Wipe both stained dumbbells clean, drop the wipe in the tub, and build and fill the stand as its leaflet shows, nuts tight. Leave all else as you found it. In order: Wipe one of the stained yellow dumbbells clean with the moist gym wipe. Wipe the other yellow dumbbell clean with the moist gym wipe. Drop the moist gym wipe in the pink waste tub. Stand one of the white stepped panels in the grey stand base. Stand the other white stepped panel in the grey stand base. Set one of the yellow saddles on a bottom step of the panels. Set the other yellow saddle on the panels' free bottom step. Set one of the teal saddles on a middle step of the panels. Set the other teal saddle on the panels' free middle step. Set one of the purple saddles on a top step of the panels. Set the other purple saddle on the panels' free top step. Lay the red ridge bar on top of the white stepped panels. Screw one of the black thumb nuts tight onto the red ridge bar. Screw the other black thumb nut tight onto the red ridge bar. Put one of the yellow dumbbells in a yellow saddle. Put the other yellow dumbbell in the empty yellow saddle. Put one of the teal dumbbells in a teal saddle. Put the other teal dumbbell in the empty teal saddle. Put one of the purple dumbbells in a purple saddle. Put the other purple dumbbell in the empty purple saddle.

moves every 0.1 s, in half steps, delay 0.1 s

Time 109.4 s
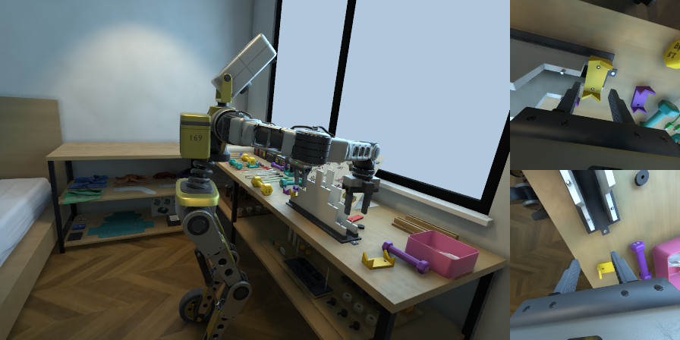C515 R593584451500600500598500522060e537522406 L562590541512599506458500591052e519535601

R512514481500536500500
R512514481500536500500
R512514481500538500500
R511514483500538500500
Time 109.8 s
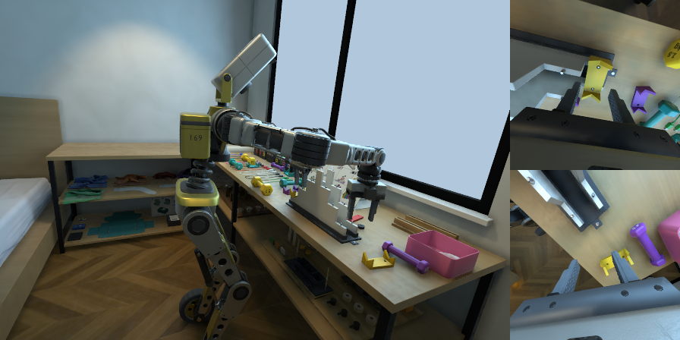C515 R596587447500600500600500494059e537523406 L562590541512599506458500591052e519535601

R511514483500536500503
R512512481500536500500
R512512481500536500500
R512514481500536500500
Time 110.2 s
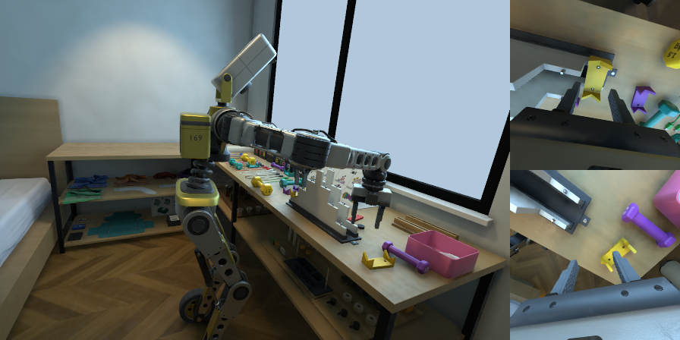C515 R599590442500600500594500465062e537524406 L562590541512599506458500591052e519535601

R512514481500536500500
R512514481500536500500
R511514483500536500504
R512514481498538499500
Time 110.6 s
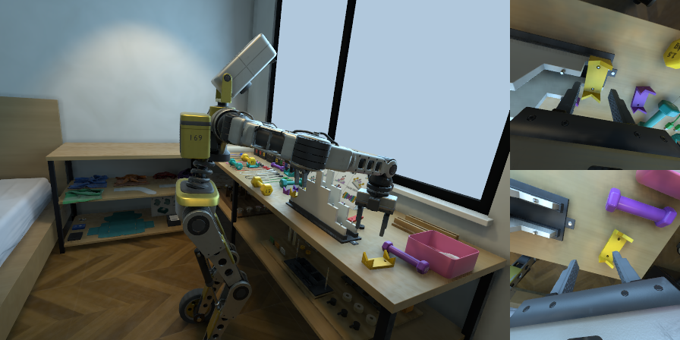C515 R601593438499600500580501440062e538525407 L562590541512599506458500591052e519535601

R512512481498538499505
R512512481501536498500
R512514481501536498500e505498504
R512514481500536500500
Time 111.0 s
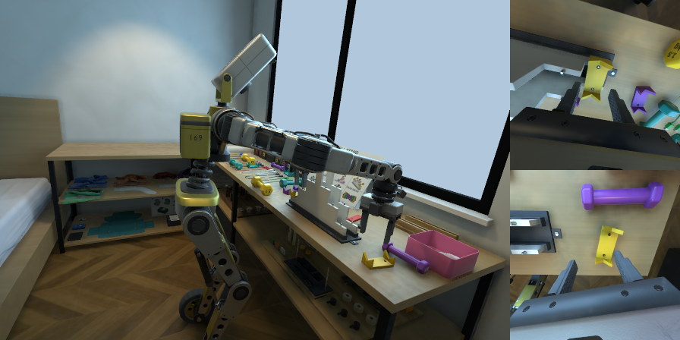C515 R604596434500600500560500420067e538527408 L562590541512599506458500591052e519535601

R514512481500536500500
R510514482500534500500
R510512482500532500500
R508508486500526500500
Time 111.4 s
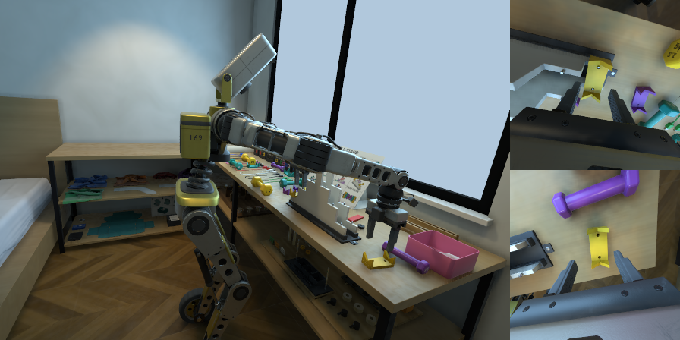C515 R607599430500600500536500407067e539527409 L562590541512599506458500591052e519535601

R507506492500518500500
R503504497
hold
hold
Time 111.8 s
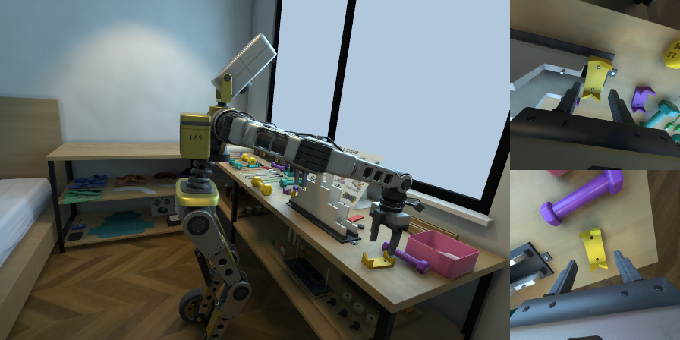C515 R608600428500600500525500403067e540528410 L562590541512599506458500591052e519535601

R500516500
R500534500498500499500
R500552500
R501560498
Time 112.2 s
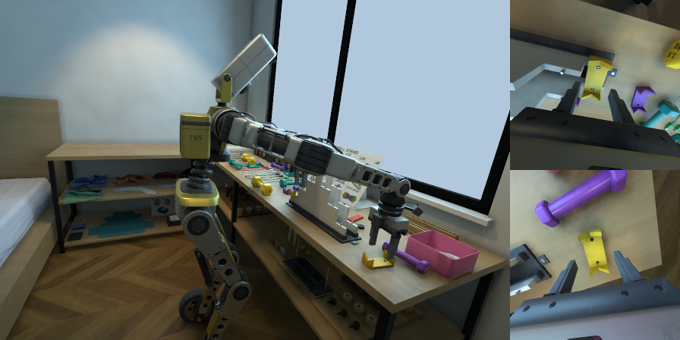C515 R608605428500600500525500403067e541529411 L562590541512599506458500591052e519535601

R501552498
R500536500
R500518500
hold
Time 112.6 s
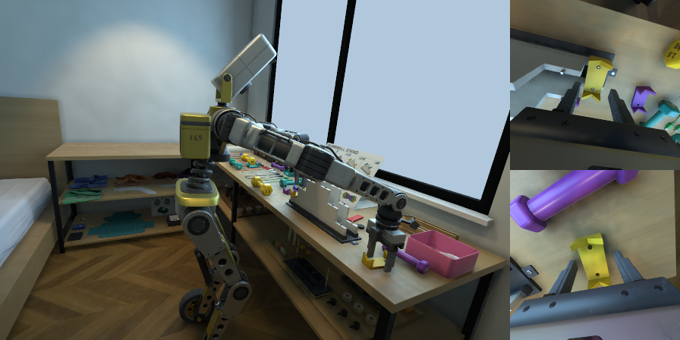C515 R608615428500600500525500403067e542534413 L562590541512599506458500591052e519535601

R500500500
R500500500500500500460
R500500500500500500460
R500500500500500500460
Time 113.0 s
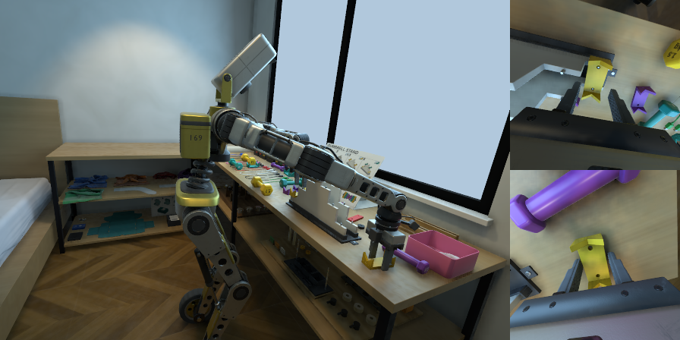C515 R608616428500600500525500403041e542534414 L562590541512599506458500591052e519535601

R500500500500500500490
R500500500500500500490
R500500500500500500490
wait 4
R499482502
R498462506
R494450519500498500500
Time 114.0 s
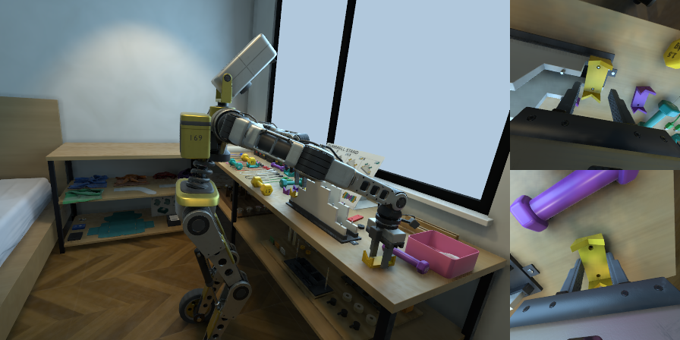C515 R608613428500600500525500403041e542533413 L562590541512599506458500591052e519535601

R489446536500494500500
R482446559500492500500
R477448577500492500500
R475448582500492500500
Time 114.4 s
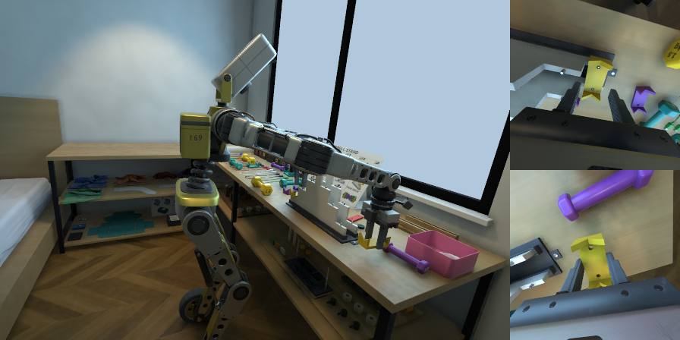C515 R605601438501600499530499405041e541529410 L562590541512599506458500591052e519535601

R475450584502490501500e512480510
R474450586501490502500
R475450584499490502500
R478460575500490500500
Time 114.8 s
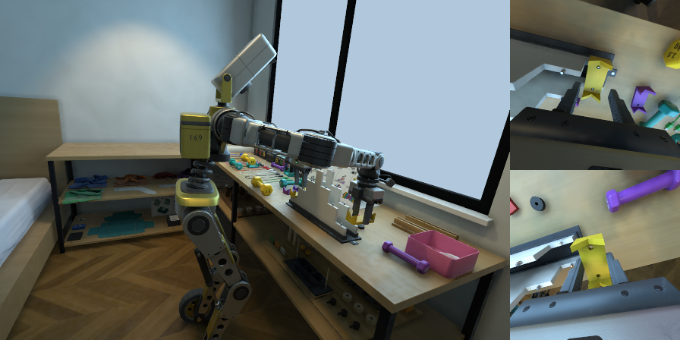C515 R599590457500600500537500407041e543525412 L562590541512599506458500591052e519535601

R482472561500492500500
R487492542
R492514527502498501500
R497542512
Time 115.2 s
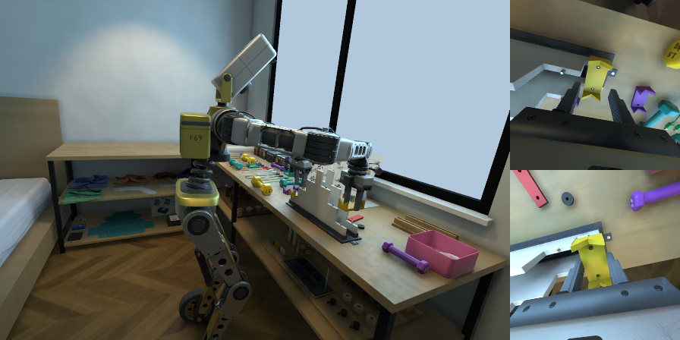C515 R596586469500600499541499409041e546523417 L562590541512599506458500591052e519535601

R499558504
R500554500
R500540500
R500522500
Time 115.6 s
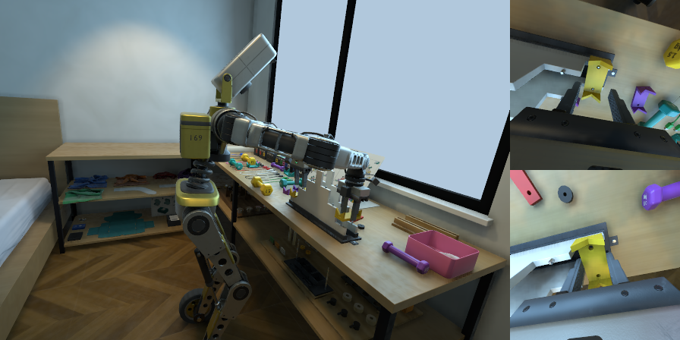C515 R595597470500600500541500409041e547527418 L562590541512599506458500591052e519535601

hold
hold
hold
R502504501
R502510501
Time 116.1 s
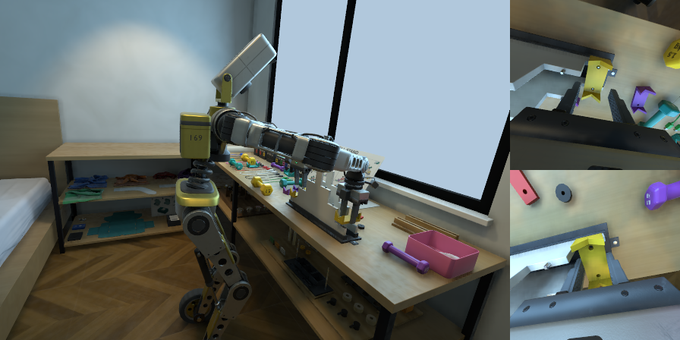C515 R595599470500600500541500409041e547528418 L562590541512599506458500591052e519535601

R502514501
R500512500
R500510500
R500510500
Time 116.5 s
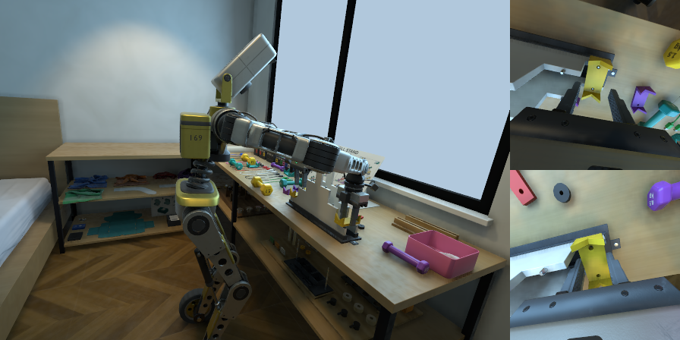C515 R595601470500600500541500409041e547529419 L562590541512599506458500591052e519535601

hold
R500502500
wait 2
R500500500499500502511
hold
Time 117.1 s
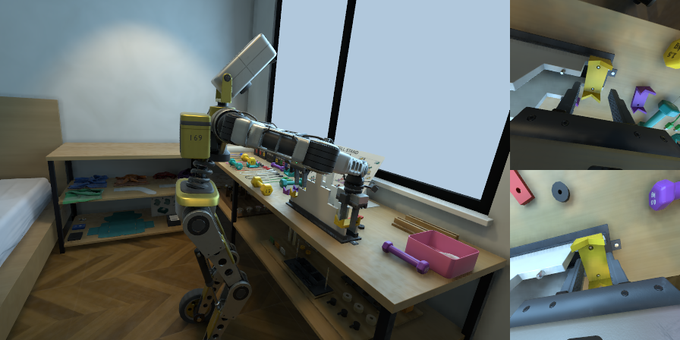C515 R596602470500600500541500409041e547530419 L562590541512599506458500591052e519535601

hold
hold
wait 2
R500482500 L499484502
R500460500 L501470504500498500500
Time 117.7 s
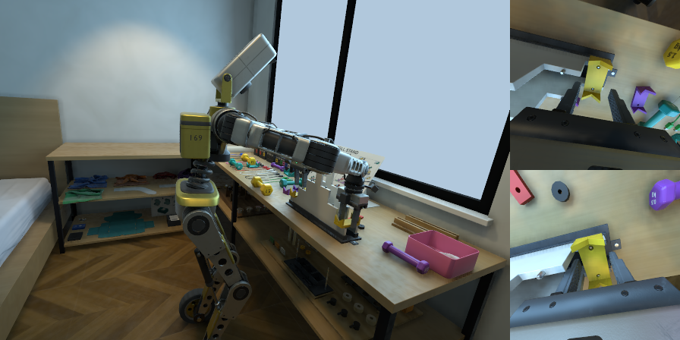C515 R596602470499600500541500409052e548530420 L562590541512599506458500591052e519535601

R500438500 L500468515500490500500
R500424500e497466491 L499476525499482502500
R500430500 L497488537496476505500
R500450500 L496498547496470505497
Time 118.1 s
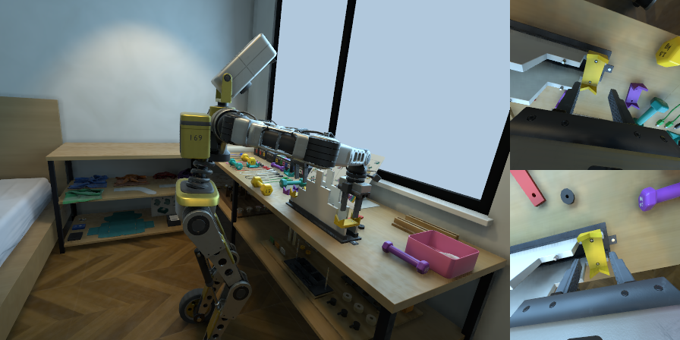C515 R596590470500600500541500409052e547525418 L562584544511599506452500587052e519532603

R499484502 L498504549496466505500
R499514502 L500506550496464505500
R500532500 L499508552496464505500
R500536500 L497508551494464505500
